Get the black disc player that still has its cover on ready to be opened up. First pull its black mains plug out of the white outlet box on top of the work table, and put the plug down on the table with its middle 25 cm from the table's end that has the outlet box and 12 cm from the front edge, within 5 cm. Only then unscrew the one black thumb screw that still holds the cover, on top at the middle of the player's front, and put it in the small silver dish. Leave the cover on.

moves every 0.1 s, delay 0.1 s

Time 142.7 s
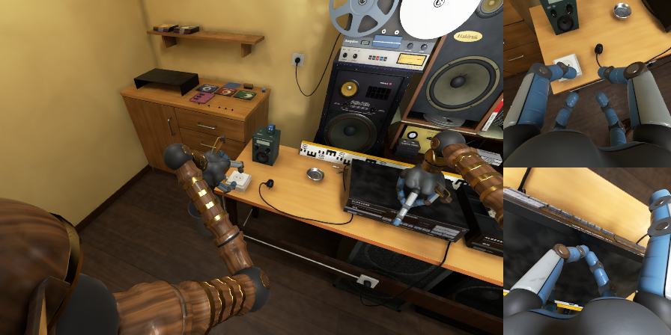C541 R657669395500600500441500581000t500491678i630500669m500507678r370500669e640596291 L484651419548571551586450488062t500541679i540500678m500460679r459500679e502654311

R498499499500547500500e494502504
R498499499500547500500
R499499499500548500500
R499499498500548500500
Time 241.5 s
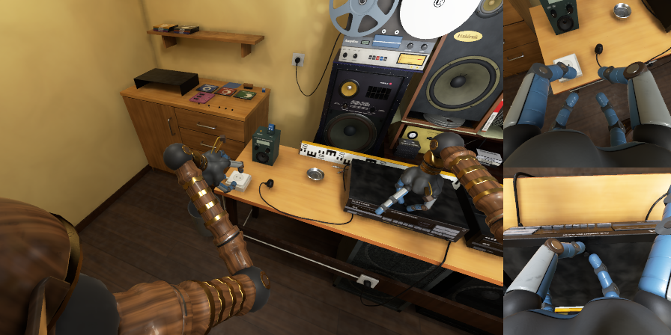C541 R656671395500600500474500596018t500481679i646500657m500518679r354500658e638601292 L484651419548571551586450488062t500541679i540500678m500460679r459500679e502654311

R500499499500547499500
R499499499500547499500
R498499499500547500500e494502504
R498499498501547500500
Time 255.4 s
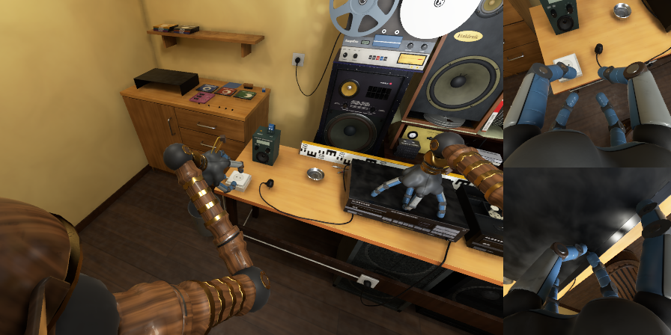C541 R657671395500600500454500411007t500486680i616500677m500513679r384500677e642591291 L484651419548571551586450488062t500541679i540500678m500460679r459500679e502655311

Rt500498500m500503500
Rt500495500i502500499m500505500r498500499
Rt500495499i515500492r484500492
R499499499i520500488r483500491
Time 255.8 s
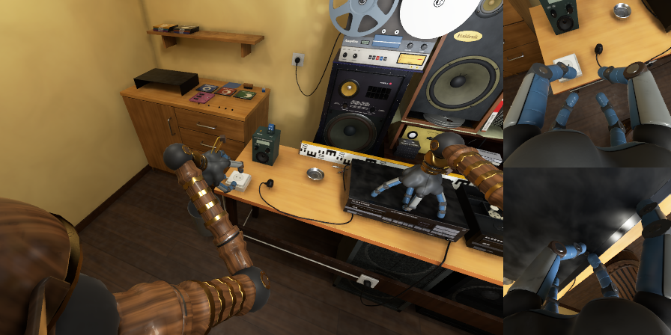C541 R656671395500600500454500411014t500483680i617500676m500516679r383500677e643591291 L484651419548571551586450488062t500541679i540500678m500460679r459500679e502654311

Ri520500488m500502500r483500490
Rt500501500i517500488r490500492
Rr491500493
Ri507500494r491500493
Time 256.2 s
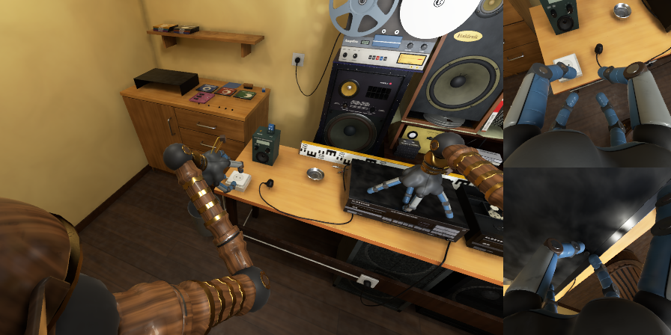C541 R656671395500600500454500411018t500481679i642500661m500519679r363500665e642591291 L484651419548571551586450488062t500541679i540500678m500460679r459500679e501654311

Ri504500497r491500493
Rr494500495
R499499499500501500500i501500499
R499499499500516500500
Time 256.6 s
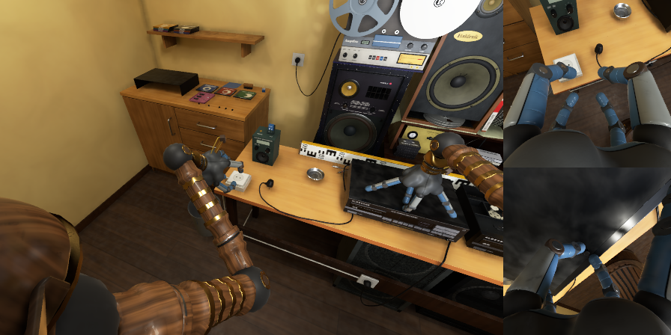C541 R657671395500600500453500412018t500481679i646500658m500519679r355500658e642591291 L484651419548571551586450488062t500541679i540500678m500460679r459500679e501654311

R499499499500536500500
R498499499500546500500i504500496
R498499498500547500500i503500497
R499499499500547500500
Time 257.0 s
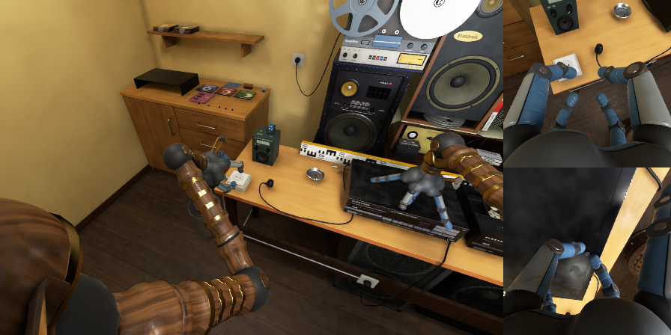C541 R656671395500600500415500448018t500481679i642500661m500519679r354500658e642592291 L484651419548571551586450488062t500541679i540500678m500460679r459500679e501654311

R499499499500547500500i503500497e494501505
R498499499500547500500i503500497
R499499499500547499500i503500497
R499499499500547500500
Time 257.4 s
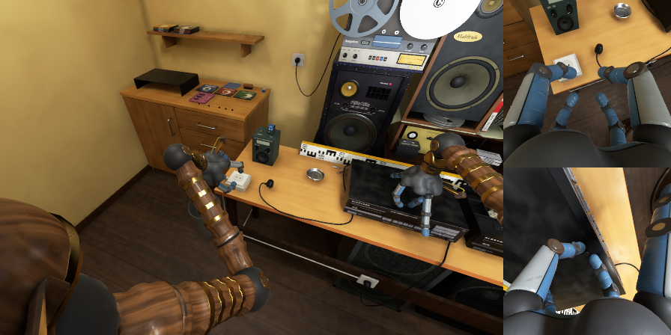C541 R657671395500600500402500518018t500481679i641500662m500519679r354500658e641594291 L484651419548571551586450488062t500541679i540500678m500460679r459500679e501655310

R499499499500547500500i503500497e494502505
R499499498500547500500i503500497
R499498499500547500500i503500497
R499499499500548500500i503500497
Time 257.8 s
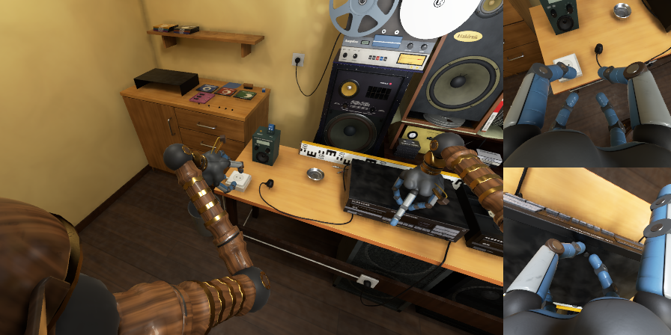C541 R657671395500600500445500584018t500481679i638500664m500519679r354500658e640597291 L484651419548571551586450488062t500541679i540500678m500460679r459500679e501655311

R499499499500548500500i504500496e494502505
R499499498500547500500
R499499498500547500500i506500495
R498499499500547500500
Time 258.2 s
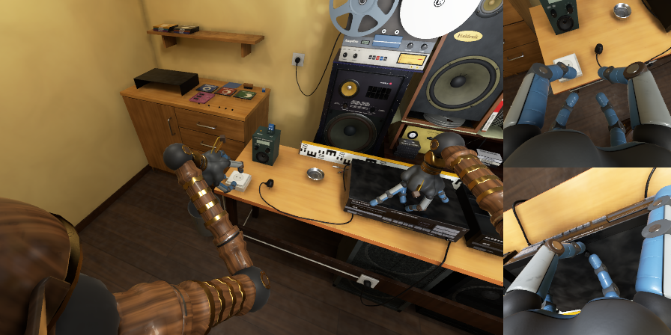C541 R657671395500600500506500600018t500481679i637500666m500519679r354500658e640598291 L484650419548571551586450488062t500541679i540500678m500460679r459500679e502654311

R499499499500547500500e493501506
R499499499500547500500i505500496
R499499499500547500500i505500496
R498499499500547500500i505500496
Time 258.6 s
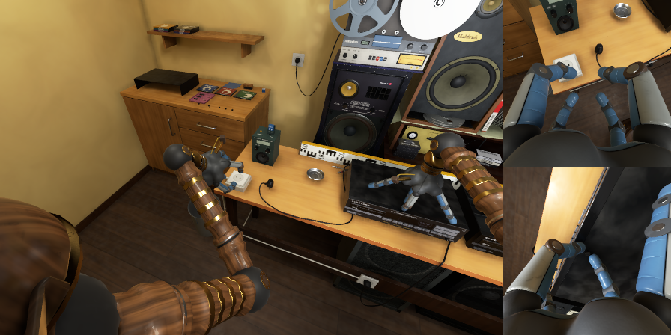C541 R657671395500600500577500564018t500481679i641500662m500519679r354500658e638601292 L484651419548571551586450488062t500541679i540500678m500460679r459500679e501655310

R499499499500547499500i505500496e494502505
R499499499500547499500
R499498498501547500500
R498499498501547500500i502500498
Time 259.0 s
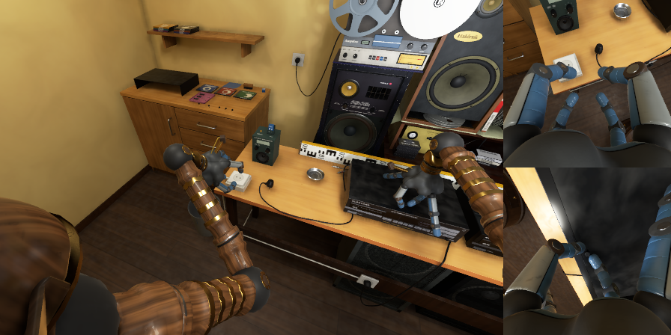C541 R657671395500600500600500505018t500481679i644500659m500519679r354500658e637603292 L484651419548571551586450488062t500541679i540500678m500460679r459500679e502655310

R499499499500547500500e494500506
R499499499500547500500
R499499499500547499500
R498499499500547500500
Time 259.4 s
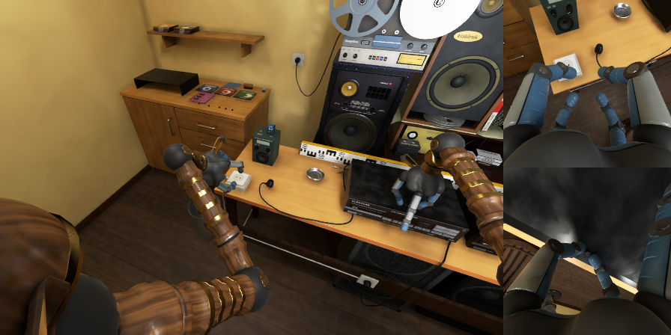C541 R657671395500600500578500438018t500481679i644500659m500519679r354500658e635605292 L484651419548571551586450488062t500541679i540500678m500460679r459500679e502655311

R498498499500547500500t500502500i502500498m500498500
R499499499500548500500t500505500m500495500
R499500499500548499500
R499499499500534499500t500505500m500495500
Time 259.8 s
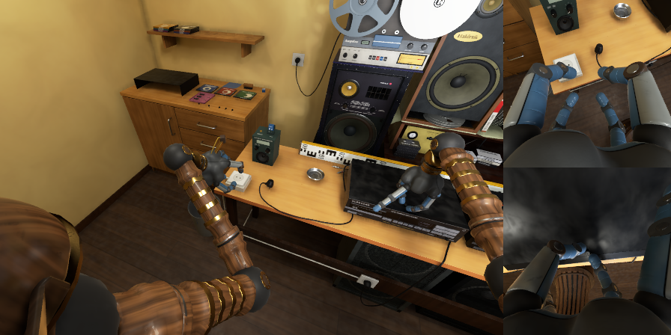C541 R657671395499600500516500401012t500484679i643500660m500516679r354500658e632609293 L484651419548571551586450488062t500541679i540500678m500460679r459500679e502655311

Rt500501500m500495500
R499499498500487500500m500495500
R499499498500464500500t500502499m500498499
R500499499500453500500t500506497i501500499m500495496r501500501
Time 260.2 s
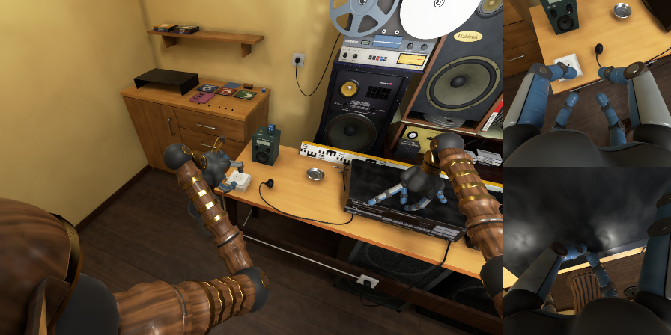C541 R657671395500600500521500402007t500485680i643500660m500512680r354500658e632610293 L484651419548571551586450488062t500541679i540500678m500460679r459500679e502655311

R499499500500451500500t500510495i498500502m501491494r505500504e504488502
R499499499500451500500t500510495i493500505m501488493r509500508
R499498499500451500500t500508496i491500507
R499498499500452500500i492500506r508500506
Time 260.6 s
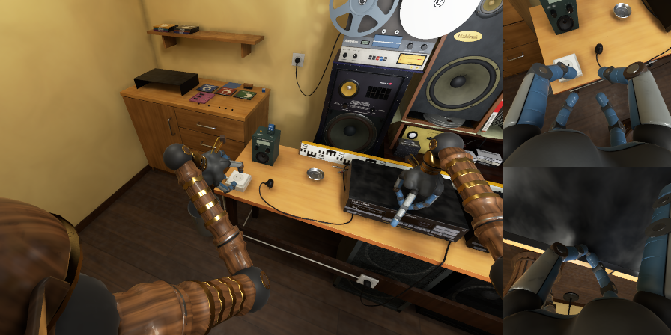C541 R656671395500600499576499435005t500488679i637500665m500513679r360500663e634607293 L484651419548571551586450488062t500541679i540500678m500460679r459500679e501655311

R499499499501453500500i496500503r508500506e504491502
R499499499500453500500i499500501m501487493r508500506
R499499499500453500500r508500505
R499499500500453501500i499500500r505500503
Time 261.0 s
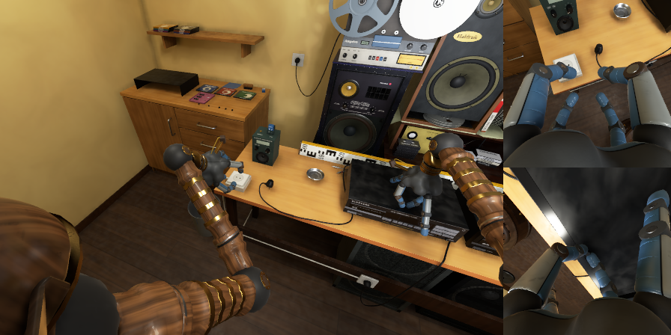C541 R657671395501600500599499512005t500488679i630500670m499513679r370500670e636604292 L484651419548571551586450488062t500541679i540500678m500460679r459500679e501655311

R498499500500453501500
R498499499500453500500i499500501r503500502e502490504
R498499499500453500500i495500503m503487493r504500502
R498499499500453500500
